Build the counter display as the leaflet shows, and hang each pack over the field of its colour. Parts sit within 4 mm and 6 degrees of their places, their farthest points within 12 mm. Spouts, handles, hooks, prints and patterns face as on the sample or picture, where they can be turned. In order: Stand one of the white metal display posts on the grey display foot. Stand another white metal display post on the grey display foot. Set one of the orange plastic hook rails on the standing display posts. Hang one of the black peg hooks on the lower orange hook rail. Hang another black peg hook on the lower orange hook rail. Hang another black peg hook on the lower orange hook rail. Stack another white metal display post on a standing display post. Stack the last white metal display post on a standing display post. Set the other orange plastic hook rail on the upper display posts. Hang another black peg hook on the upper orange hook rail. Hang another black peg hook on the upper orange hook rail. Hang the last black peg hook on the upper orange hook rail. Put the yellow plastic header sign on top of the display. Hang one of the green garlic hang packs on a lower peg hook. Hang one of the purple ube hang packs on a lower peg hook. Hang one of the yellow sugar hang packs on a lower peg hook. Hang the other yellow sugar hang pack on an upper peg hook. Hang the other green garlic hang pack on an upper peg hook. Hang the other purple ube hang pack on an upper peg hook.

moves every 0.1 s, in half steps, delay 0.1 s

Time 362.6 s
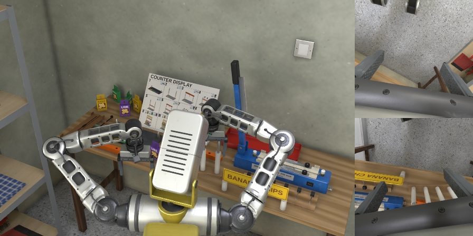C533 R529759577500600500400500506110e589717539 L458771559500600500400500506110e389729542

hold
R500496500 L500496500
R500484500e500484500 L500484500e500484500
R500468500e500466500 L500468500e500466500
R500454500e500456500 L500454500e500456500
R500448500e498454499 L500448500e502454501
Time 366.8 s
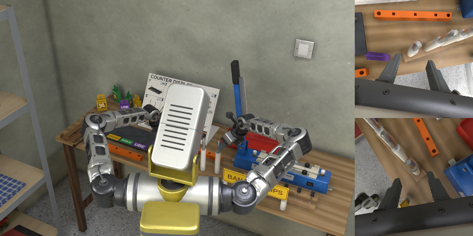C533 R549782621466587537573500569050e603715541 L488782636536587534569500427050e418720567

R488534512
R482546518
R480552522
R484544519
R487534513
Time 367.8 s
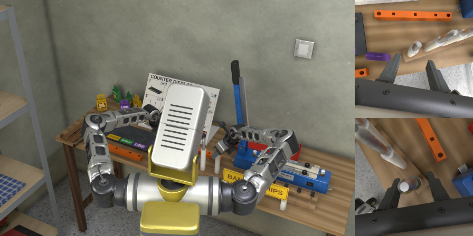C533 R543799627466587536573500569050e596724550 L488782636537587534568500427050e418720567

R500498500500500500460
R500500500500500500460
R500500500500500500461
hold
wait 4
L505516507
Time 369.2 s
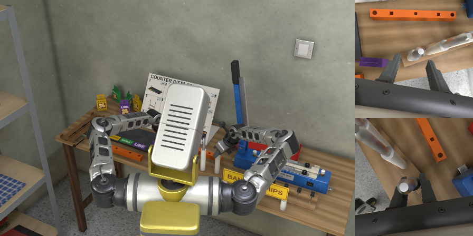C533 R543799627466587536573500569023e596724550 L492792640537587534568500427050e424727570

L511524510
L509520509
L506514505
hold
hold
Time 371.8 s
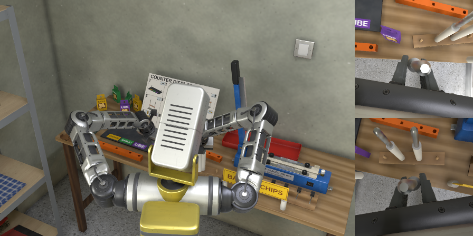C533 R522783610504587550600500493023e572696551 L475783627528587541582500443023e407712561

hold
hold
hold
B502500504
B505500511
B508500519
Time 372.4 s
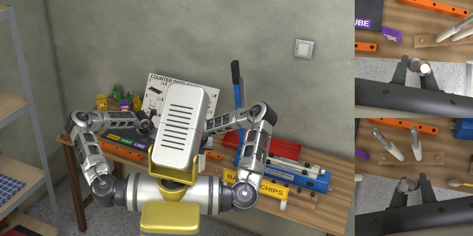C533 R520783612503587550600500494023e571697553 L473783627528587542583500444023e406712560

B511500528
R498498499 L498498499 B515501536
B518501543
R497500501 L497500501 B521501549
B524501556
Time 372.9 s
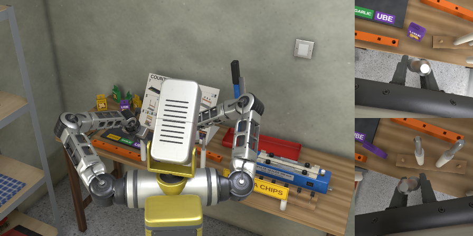C533 R503782621497587550600500506023e563696567 L455783631522587545589500455023e398712556

B526501562
B528502567
R498500499 L498500499 B530502571
B532502575
B533502578
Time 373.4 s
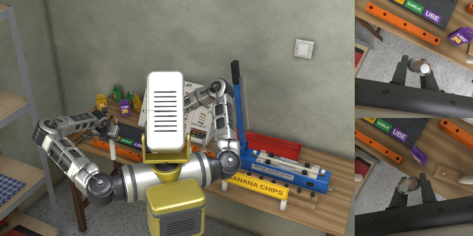C533 R466783634484587547595500531023e539697596 L417783632510587549598500480023e382712545

B533503579
B533503580
B534503580
B534502580
B533502578
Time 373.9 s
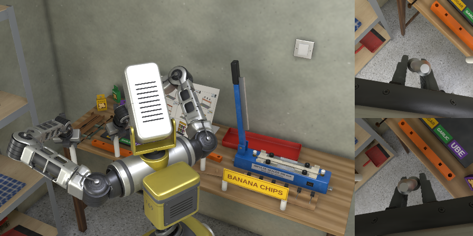C533 R419783637471587540581500559023e500697623 L373783619495587550599500510023e366712526

B531502575
B530502572
B528502568
B526502563
B524501558
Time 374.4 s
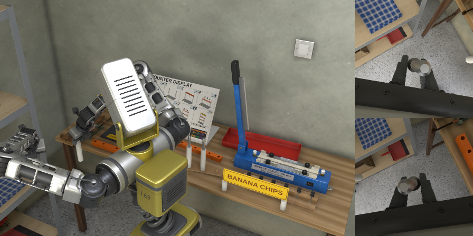C533 R374783625460587529559500581023e451697637 L336783594480587546592500540023e356712501

B522501551
R502498501 B519501544
L502498501 B516501537
R502498501 L502498501 B512500530
B509500521
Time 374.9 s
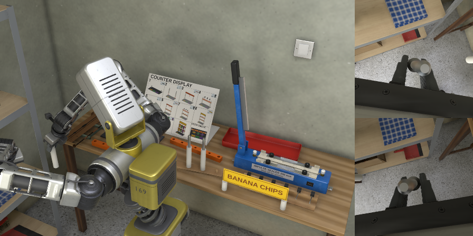C533 R352783614456587523545500589023e426697638 L319783577473587542584500554023e355712489

B505500513
R502498501 L501500503
B501500497
B502500489
B503500482
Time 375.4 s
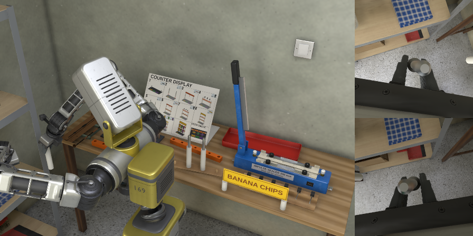C533 R350782613455587522544500590023e423697638 L318783576472587541583500556023e354712488

B504500475
R502500501 L502498501 B505500468
R501500503 B506500461
B507499455
B508499449
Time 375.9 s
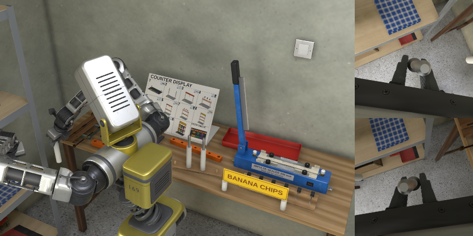C533 R359782629459587528556500583023e435697644 L321783597478587545590500543023e345712505

R502500501 L501498503 B508500443
B509500438
B510499434
B511499430
R502500501500502500500 B511499426
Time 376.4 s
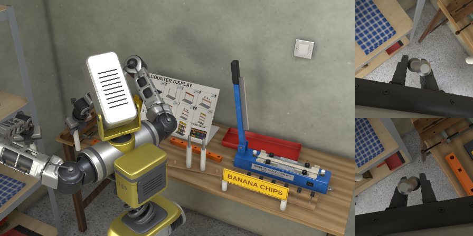C533 R379783654467587537574500567023e457697649 L335783632490587549598500520023e336712537

B511499423
R500498500 B512499421
L502500501 B512499420
B512499419
B512499418
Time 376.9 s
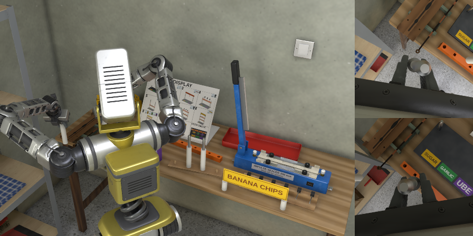C533 R408783675478587545590500543023e479697650 L360783666504587549600500493023e334712570

B512499418
B512500420
B512500422
B511499424
B511499427
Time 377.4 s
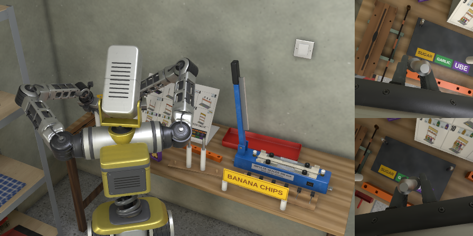C533 R450783688495587549599500510023e511697640 L402783696520587545591500460023e347712619

L501498498 B511499431
B510499436
B509500441
L498498499 B508500445
B507500451
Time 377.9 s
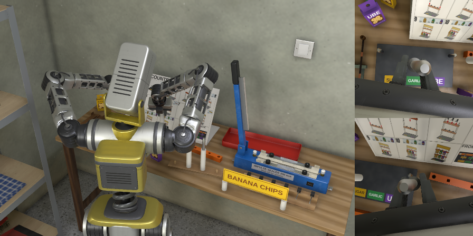C533 R479783689506587549599500488023e526697630 L434783708530587540580500440023e361712642

B506499457
R498500499 B505500464
B505500470
B504500477
L498500499 B502500485
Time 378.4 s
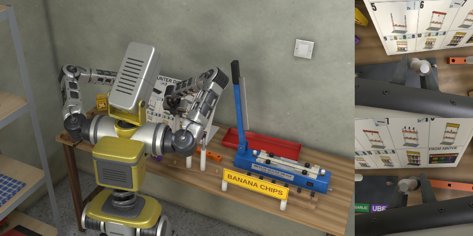C533 R498783686513587548596500473023e536697620 L455783711535587535571500429023e375712658

R497498501 L496498498 B501500493
L496498500
hold
R501500498500498500500
hold
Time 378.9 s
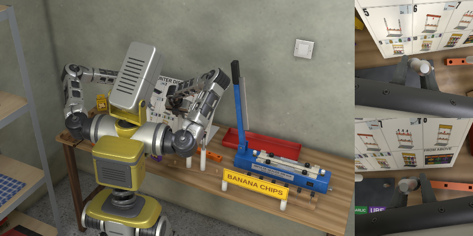C533 R500783686514587548596500472023e537697618 L458783712536587534569500428023e378712660

hold
hold
L484500510
L468500520500498500500
L446500531500496500500
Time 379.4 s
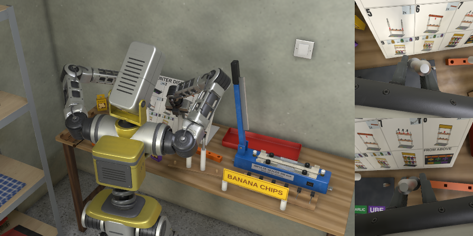C533 R500783686514587548596500472023e538697618 L454783714536587535570500428023e375713660

L431498544500496500500
L419500551500494500500
L416500552500494500500
L420498549500496500500
L427500544500496500500
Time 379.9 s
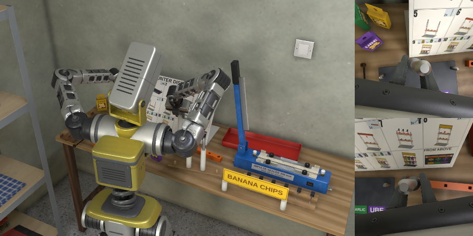C533 R500783686514587548596500472023e538697618 L433783727534587536573500431023e365719657

L446500533500496500500
L464500522
L483500512502498501500
L494498504
hold
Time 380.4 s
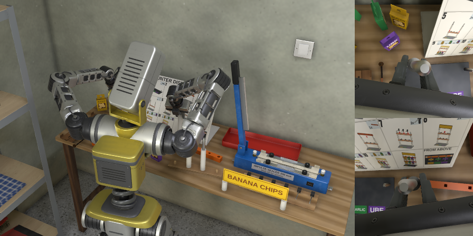C533 R500783686514587548596500472023e538697618 L424783733533587537574500433023e362721657

hold
L484502492e487494491
L466506483e470496480
L453508477e459504475
L452510476498500499500e458506472
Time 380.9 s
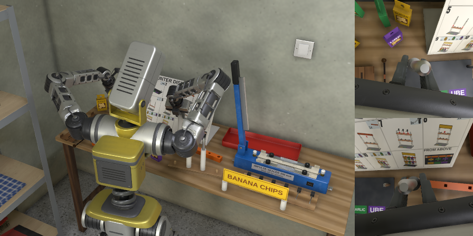C533 R500783686514587548596500472023e538697618 L418784730533587537574500433023e357721653

L464512482
L479516489
L489518495
L496520498
L500520500
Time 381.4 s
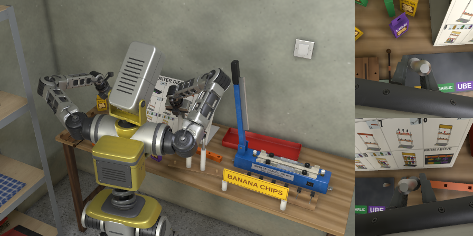C533 R500783686514587548596500472023e538697618 L412788727534587537574500433023e352723650

L500520500
L501528498
L501540498
L501546498
L501548498
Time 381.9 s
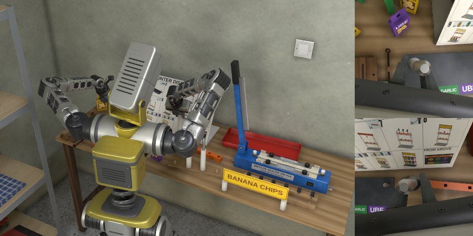C533 R500782686514587548596500472023e538697618 L412795727533586538574500433023e353725651

L501546498
L501542498
L501530498
hold
hold
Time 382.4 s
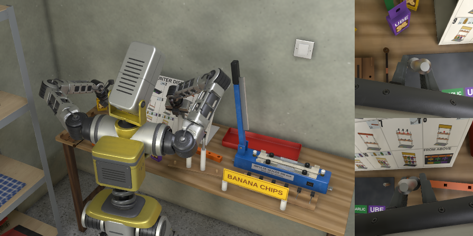C533 R500782685514587548596500472023e538697618 L412799727534586539575500433023e353727652

L500522496
L500512496
L500504496
L500498496
L500496496
hold
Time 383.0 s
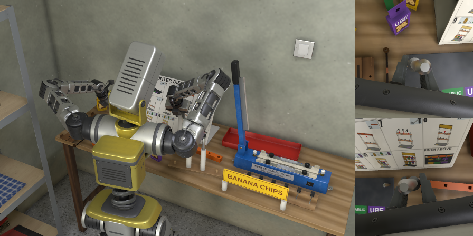C533 R500783686514587548596500472023e538697618 L412799727534586538574500433023e353727652

hold
L502496496498500499517
hold
hold
L498500499
R491500504 L496490498
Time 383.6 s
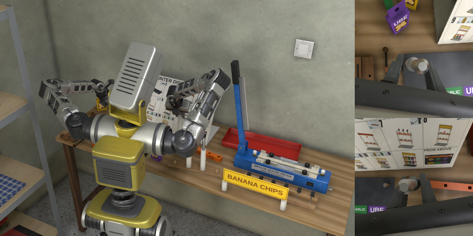C533 R500782686514587548596500472023e538697618 L412798727534586537574500433040e353727651

R477500515500498500500e496520516 L492470494
R459500529e484530528 L490452488
R443500543500496500500 L487444485e481476479
R429500554500494500500 L488444474498508504500
R421500559502494501500 L495452455496522507500
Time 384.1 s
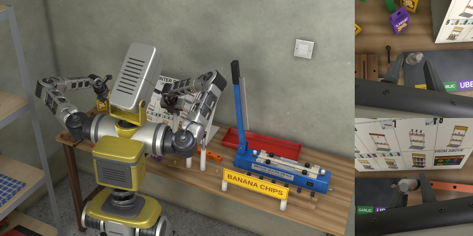C533 R490783694513587548597500475023e529703626 L410787724534586537574500433040e348722647

R421500559502494501500 L508478430493540514500
R426500555 L520516405489558521500
R437500545500496500500 L532542391489570526500
R454498533 L534550387488576528500e515498514
R477498520502498501500 L536550393488576528500e523490521
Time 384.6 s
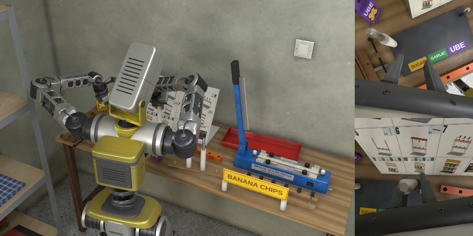C533 R471783707511587548598500479023e514711633 L413787703531594517539504408040e346722644

R492498507 L538552401493574528500e536494531
R497500501 L540554410497572528500e547492537
L542552420503570526500
L537544436505558521497
L529532456504542515497
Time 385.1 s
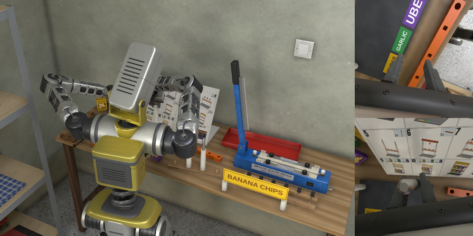C533 R468783710510587549598500479023e511713634 L425803675506600498463501407040e360720655

L517520475502526510497
L507508490
L501502498
L500500500501500498500
hold
